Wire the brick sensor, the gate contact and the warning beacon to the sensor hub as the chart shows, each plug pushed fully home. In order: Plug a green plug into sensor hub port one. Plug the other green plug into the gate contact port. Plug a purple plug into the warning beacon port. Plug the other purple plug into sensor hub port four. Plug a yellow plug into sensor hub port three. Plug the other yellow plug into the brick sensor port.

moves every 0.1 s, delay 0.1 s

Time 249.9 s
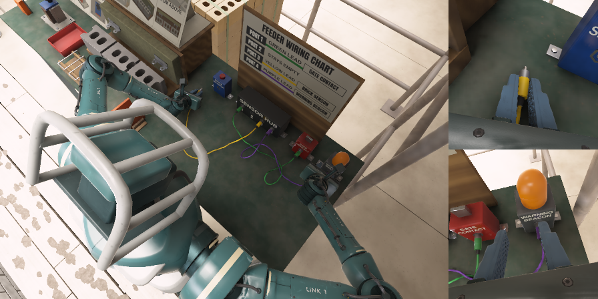C567 R589729328551566556574499433037e576663231 L472763433539556573589500454013e395681394

L506474480500511500500
L516480476500514500500
L525491476500515500500
L529498486500512500500e509504502
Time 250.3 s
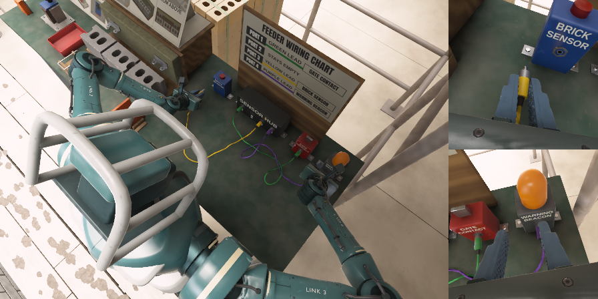C567 R589729328551565556574499433037e576663231 L478755423551556565579500438013e391677393

L528500496500508499500e514505503
L520501503e513503503
L512500506e509502502
L505499505e504500501
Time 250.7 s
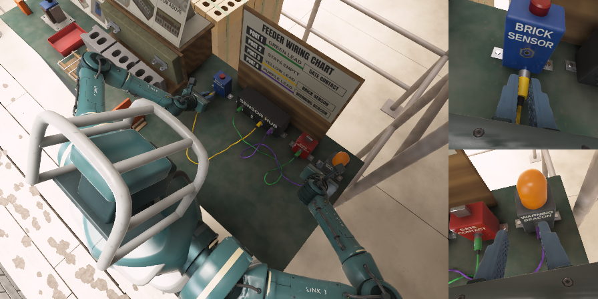C567 R589730328551566556574499433037e576663231 L487755423556556561574499433013e396679394

Le501500500
hold
hold
hold
hold
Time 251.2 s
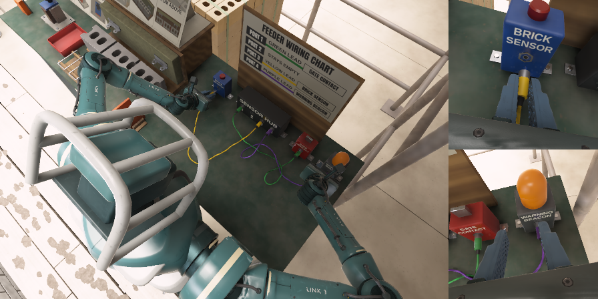C567 R589729328551566556574499433037e576663231 L488755424556555561574499433013e396679394

L501500501
L502501503
L503501504
L503501504
L503500504
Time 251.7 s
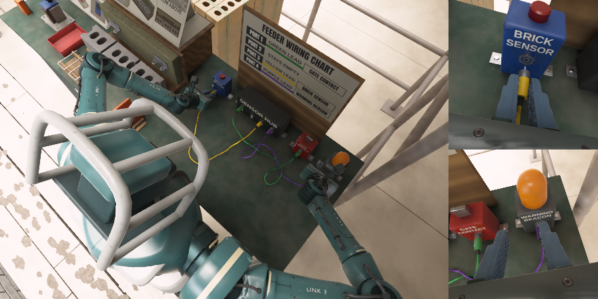C567 R589729328551566556574499433037e576663231 L489755425556556561574499433013e398679395

L504500504
L504500504
L504500504
L503499504
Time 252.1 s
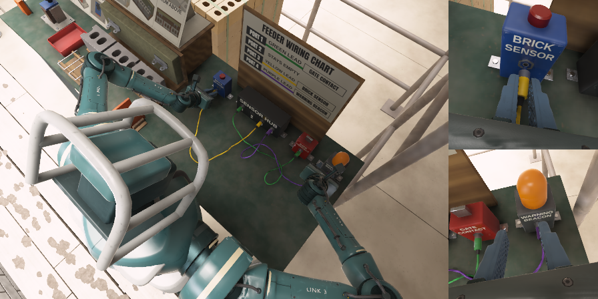C567 R589729328551565556574499433037e576663231 L490755427556556561574499433013e399679395

L503499504
L504500505
L505500505500500500500
L505500506
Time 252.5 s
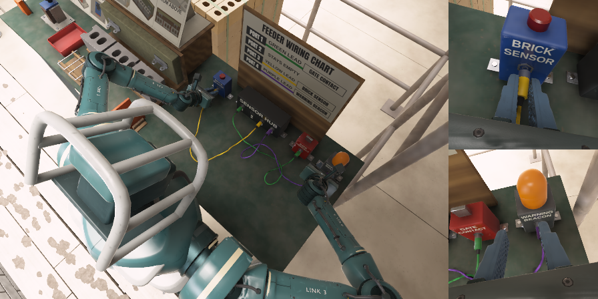C567 R589729328551565556574499433037e576663231 L491755428556556561574499433013e400679395

L506500507
L507500508
L508500509
L507500508
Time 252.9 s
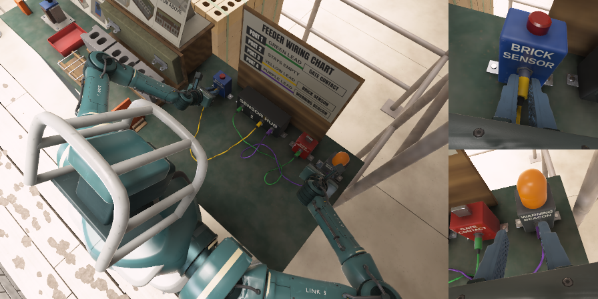C567 R589729328551565556574499433037e576663231 L492755429556557561574499433013e401679395

hold
hold
L503500504
L501500501
L500500500
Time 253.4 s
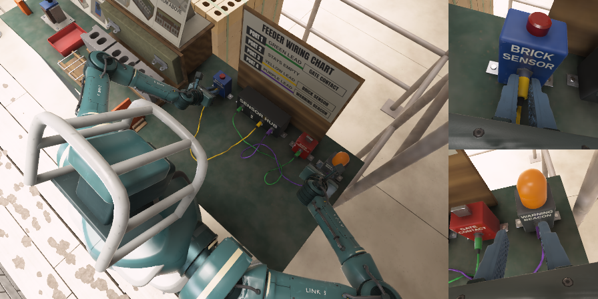C567 R589729328551565556574499433037e576663231 L492755429556557561574499433013e401679395

L499500499
hold
hold
hold
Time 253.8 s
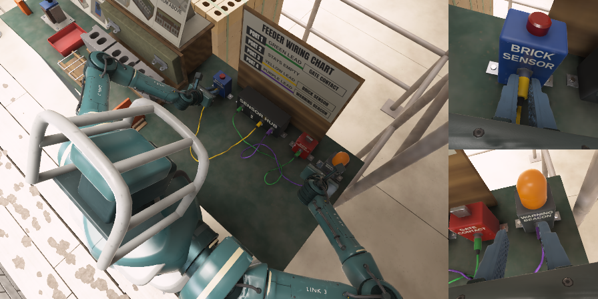C567 R589729328551566556574499433037e576663231 L492755429556556561574499433013e400679395

L499500499500500500525
hold
hold
hold
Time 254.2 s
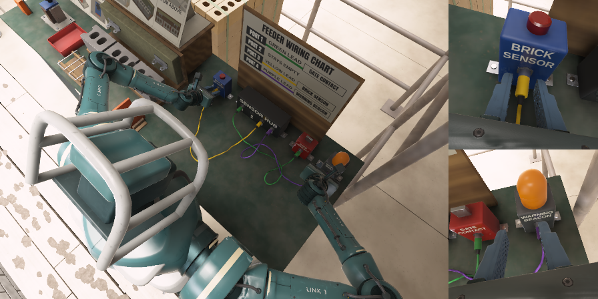C567 R589729328551565556574499433037e576663231 L492755429556556561574499433036e400679395

hold
hold
R498500500500500500540 L499497499
R496500499500500500540 L497492496
R491500498500500500540 L492484490500500500509
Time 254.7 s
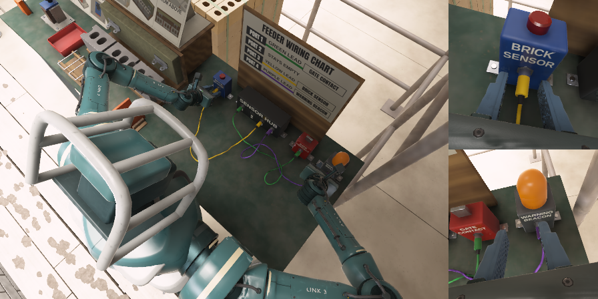C567 R589729328551566556574499433045e576663231 L491754428556556561574499433038e399678395

R487500497500500500540 L488475482
R483499496 L486470475500500500540
R481499495 L487469469500500500540
R481500495 L489474468500500500534
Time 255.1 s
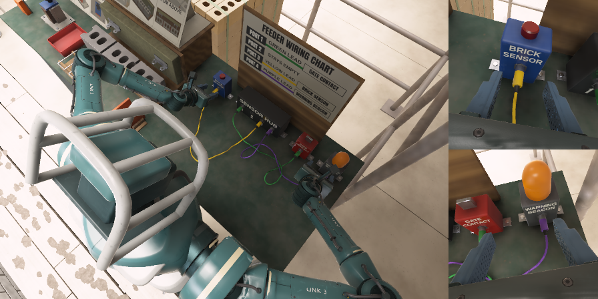C567 R583729327551566556574499433081e576664231 L486743420556556561574499433060e390673393

R481500496 L492478471
R484500497 L494484477
R489500498 L496489485
R494500499 L498494492
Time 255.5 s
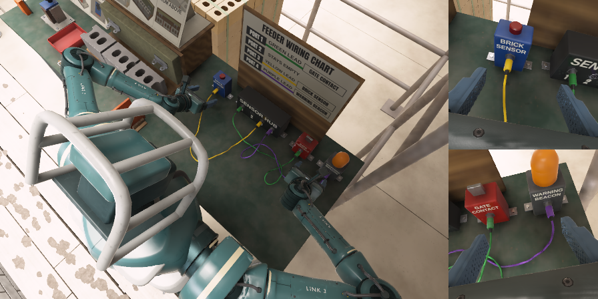C567 R575729325551565556574499433090e576665232 L483735408556556561574499433090e386671392

L500498497
hold
hold
hold
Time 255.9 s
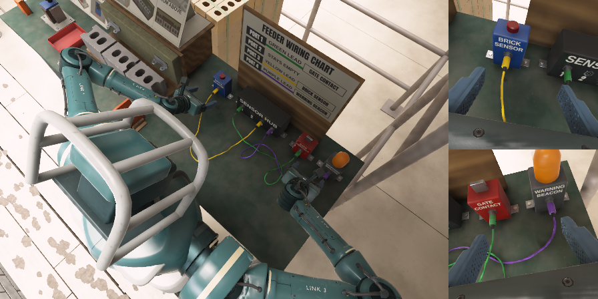C567 R574729325551565556574499433090e576665232 L482734407556556561574499433090e385671392

hold
hold
hold
hold
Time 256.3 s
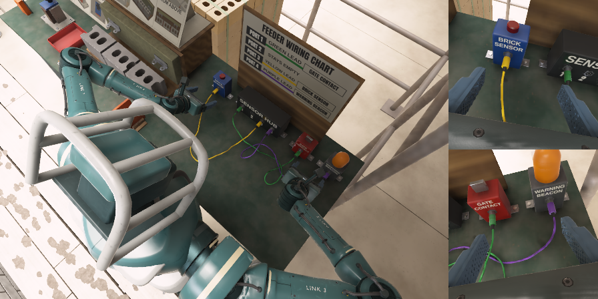C567 R574729325551566556574499433090e576665232 L482734407556556561574499433090e385671392

hold
hold
hold
hold
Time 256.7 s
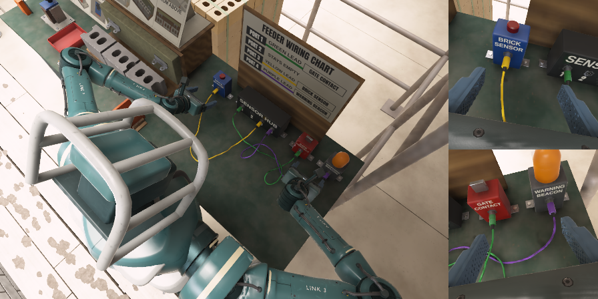C567 R574729325551566556574499433090e576665232 L482734407556556561574499433090e385671392

done
